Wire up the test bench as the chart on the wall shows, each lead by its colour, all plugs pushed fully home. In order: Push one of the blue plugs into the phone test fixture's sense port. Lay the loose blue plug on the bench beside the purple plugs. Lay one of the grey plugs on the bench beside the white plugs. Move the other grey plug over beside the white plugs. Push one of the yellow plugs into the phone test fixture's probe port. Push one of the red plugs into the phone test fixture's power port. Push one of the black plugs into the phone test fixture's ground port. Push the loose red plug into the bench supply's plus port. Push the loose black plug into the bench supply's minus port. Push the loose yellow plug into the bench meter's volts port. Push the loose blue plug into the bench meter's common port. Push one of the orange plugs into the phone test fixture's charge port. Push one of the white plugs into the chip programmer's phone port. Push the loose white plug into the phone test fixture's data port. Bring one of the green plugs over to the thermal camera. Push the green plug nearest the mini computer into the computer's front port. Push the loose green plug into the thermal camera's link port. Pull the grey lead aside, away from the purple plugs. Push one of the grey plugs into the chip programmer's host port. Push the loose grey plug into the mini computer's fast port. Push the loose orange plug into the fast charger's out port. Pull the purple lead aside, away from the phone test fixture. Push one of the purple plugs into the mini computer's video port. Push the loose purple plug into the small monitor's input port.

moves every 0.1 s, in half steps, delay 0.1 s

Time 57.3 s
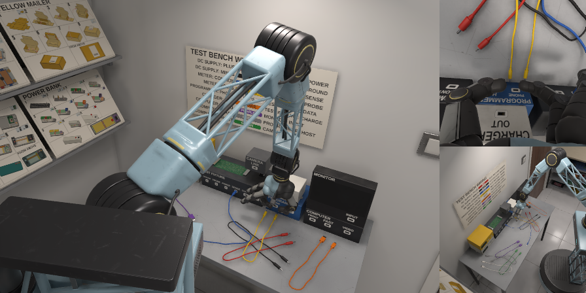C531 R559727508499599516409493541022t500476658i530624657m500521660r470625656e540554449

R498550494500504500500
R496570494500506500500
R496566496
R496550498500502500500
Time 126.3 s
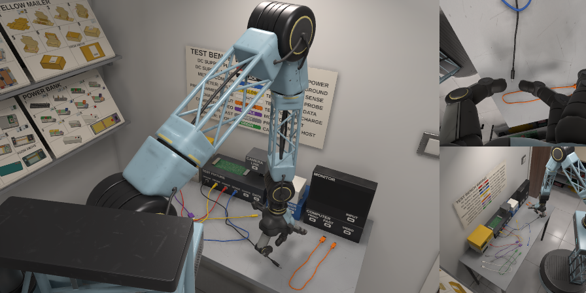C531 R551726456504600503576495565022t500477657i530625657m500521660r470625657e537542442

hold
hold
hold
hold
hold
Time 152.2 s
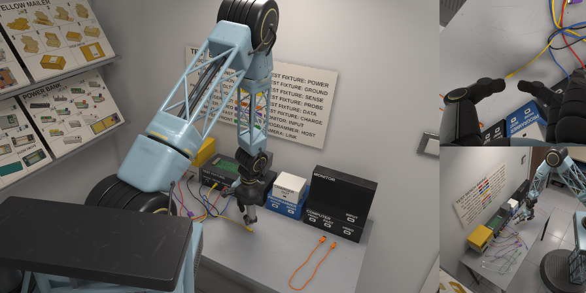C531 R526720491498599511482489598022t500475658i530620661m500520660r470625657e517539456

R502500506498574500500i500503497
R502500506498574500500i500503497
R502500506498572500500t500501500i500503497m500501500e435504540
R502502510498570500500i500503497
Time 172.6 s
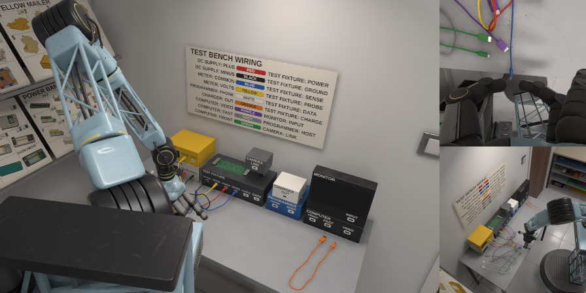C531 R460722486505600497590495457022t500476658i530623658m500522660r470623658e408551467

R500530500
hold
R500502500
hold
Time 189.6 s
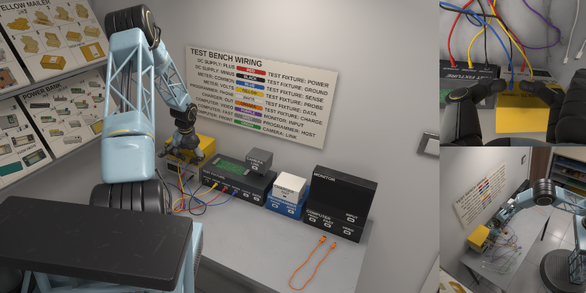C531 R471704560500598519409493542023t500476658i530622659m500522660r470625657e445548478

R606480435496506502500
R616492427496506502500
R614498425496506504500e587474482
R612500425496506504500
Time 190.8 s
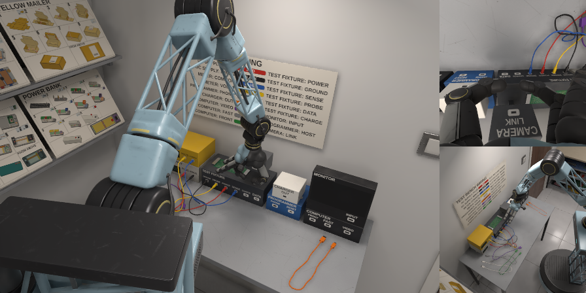C531 R537703517497599512415491553023t500476658i530622659m500522660r470625657e497536463

R614500427496508504500e573506472
R612500427496506504500e569508472
R612500427498506502500e567510470
R614500425498506502500
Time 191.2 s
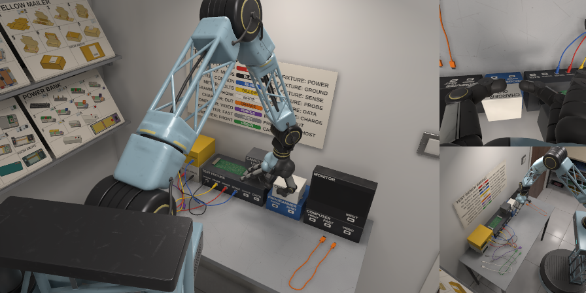C531 R564703500495599510419490557023t500476658i530622659m500522660r470625657e512537457

R612500425496506502500
R612500425496506502500
R610500427496506504500e563522472
R614498425498506504500e563526472
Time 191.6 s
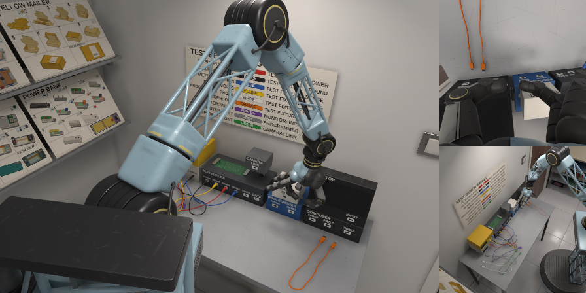C531 R584703487493599508421490560023t500476658i530622659m500522660r470625657e526541450

R612504429498506502500
R606512431498506502500
R584528444
R553548465498502500500
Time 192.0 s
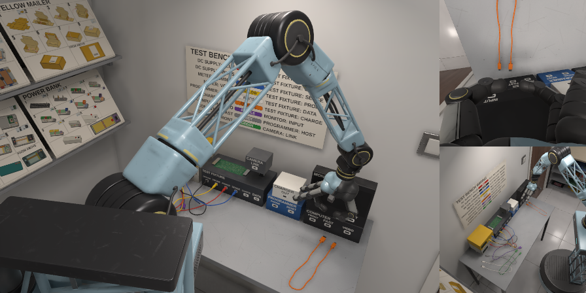C531 R606707473491599507423489563023t500476658i530622659m500522660r470625657e540548444

R520562487
R504562498e522544513
R500558498e518540512
R500556500e518540508
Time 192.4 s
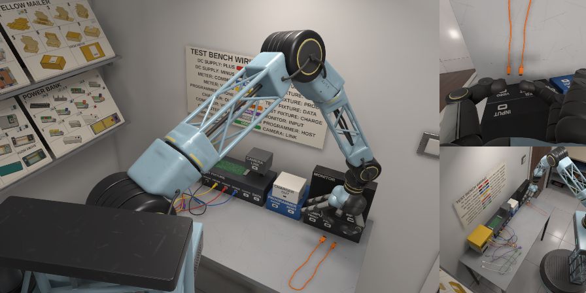C531 R608718472491599506423489563023t500476658i530622659m500522660r470625657e545558446

R500552500e518536504
R500544502e514530504
R498528500
R498512500
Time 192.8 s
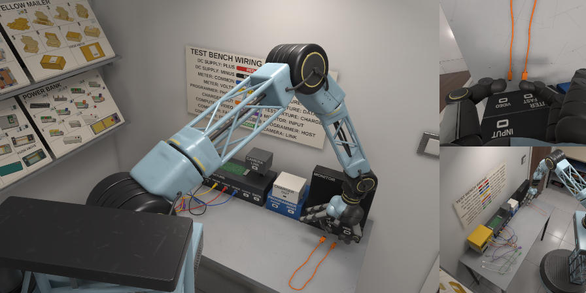C531 R608727472492599506423489563023t500476658i530622659m500522660r470625657e548564447

hold
R500500500
hold
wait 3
R498524500500502500500
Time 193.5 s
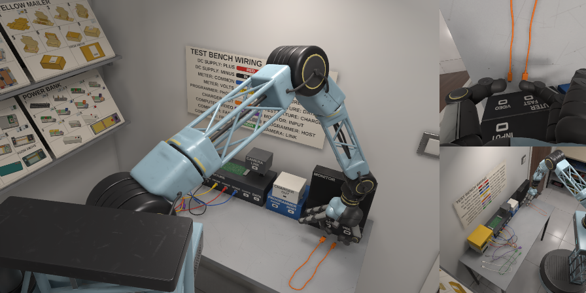C531 R608727472492599507423489563023t500476658i530622659m500522660r470625657e548564447

R498550498
R498568498
R500564500
R498548498
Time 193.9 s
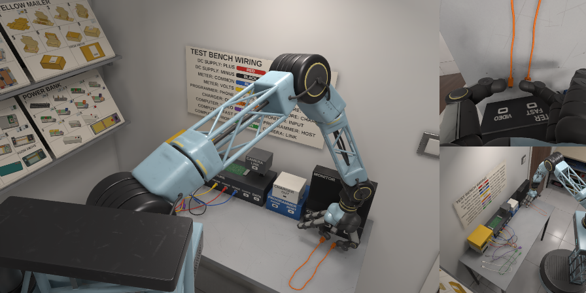C531 R608737472491599506424489564023t500476658i530622659m500522660r470625657e552573448

R500528498e506522504
R500514500
R498512500
R498508500
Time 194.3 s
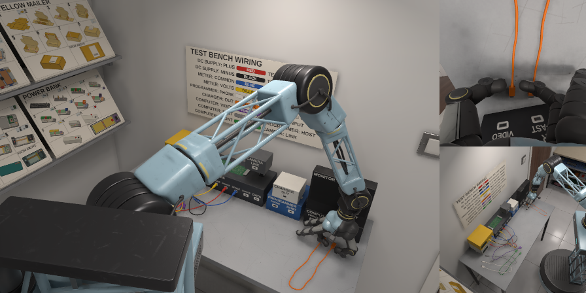C531 R608743471492599507424490564022t500477657i530622659m500522660r470625657e553576448

hold
Rt500499502
Rt500499503
hold
Rt500498503
Rt500498503
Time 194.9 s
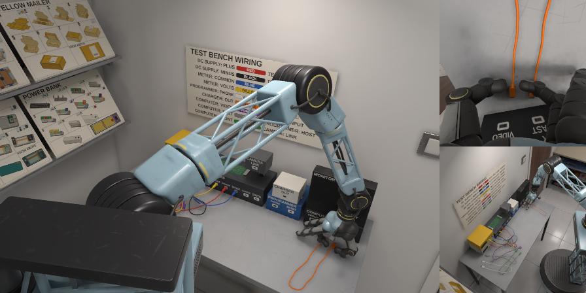C531 R608743471493600506424490564022t500477657i530622659m500522660r470625657e553576448

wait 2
R498506502t500502502i500502498m500496500
R498506504t500504501m500495500
Rm500495500
Rt500503501m500495500
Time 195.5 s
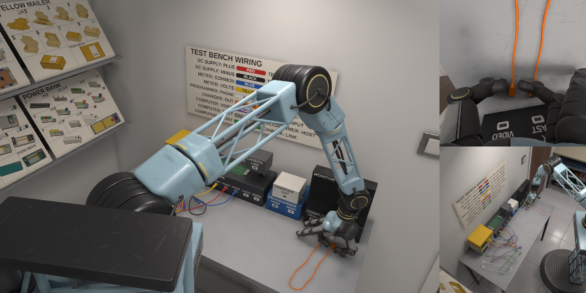C531 R608743472493600506424490564014t500480657i530621660m500517660r470625657e553576449

Rt500502501m500495500
Rt500502501m500495500
Rt500503501m500495500
Rt500503501m500495500
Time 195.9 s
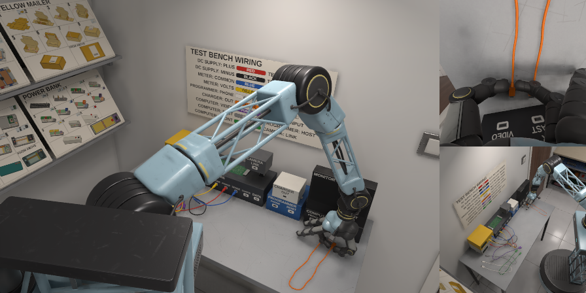C531 R608743472492599507424490564007t500482657i530621660m500512660r470625657e553577449

Rt500503501m500495500
Rt500499500m500499499
Rt500501499i500501499m500496497r500498502
Rt500502499i500499501m500495497r500495505
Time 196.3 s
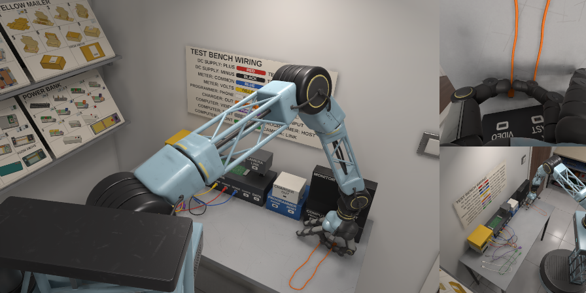C531 R608743472492599507424490564000t500485656i530621661m500508659r470624657e553577449

Ri500496503r500493506
R498502500t500503500i500495504m500496498r500492507
R498494500i500494505m500495498r500492506
R498486500t500504499i500492506m500494497r500492506
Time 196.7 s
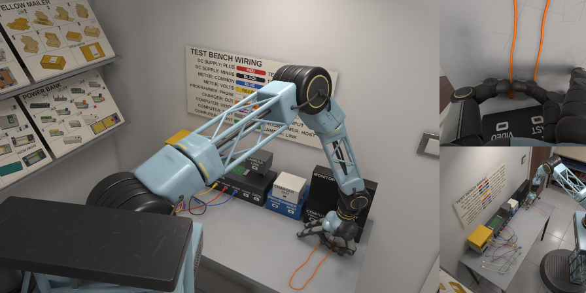C531 R608743472492599507424490564000t500485656i530616664m500507659r470616664e553576448

R500476500t500503499m500495497r500492506
R500468498t500502500i500496503m500497499r500492505
R500466500i500502498r500497502
R500468500i500505496r500502498
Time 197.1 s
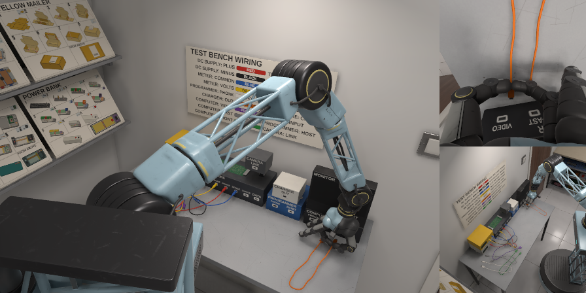C531 R608737472492599507424490564000t500486657i530609670m500507660r470607671e552572448

R500474500i500505496r500502499
R500480500i500506495r500501499
R500488500
Ri500507495r500501499
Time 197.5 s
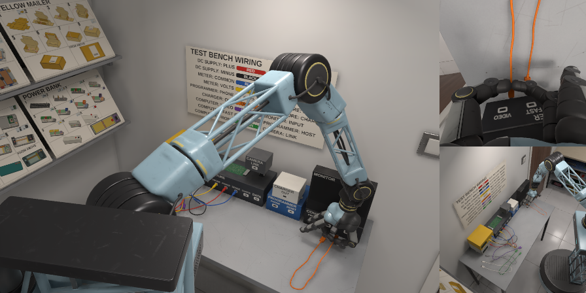C531 R608733472492599507424489564000t500486657i530608670m500507660r470609669e551568447

Rr500499500
hold
hold
Rt500503499m500494497r500499501
Rt500505497i500501499m500491495r500495503
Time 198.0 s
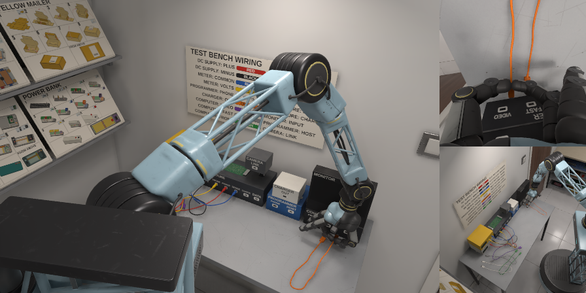C531 R608733472492599507424489564000t500486657i530612668m500507660r470608669e550568447

Rt500506497i500499501r500492504
Ri500498501r500493504
Rr500493504
Ri500499501m500490494r500494503
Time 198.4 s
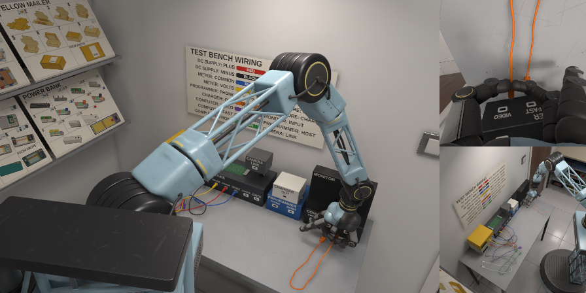C531 R608733472492599507424489564000t500486657i530609670m500507660r470601673e551568447

Ri500506496r500508495
Ri500510493r500512493
Ri500506495r500512493
Ri500504496r500512492
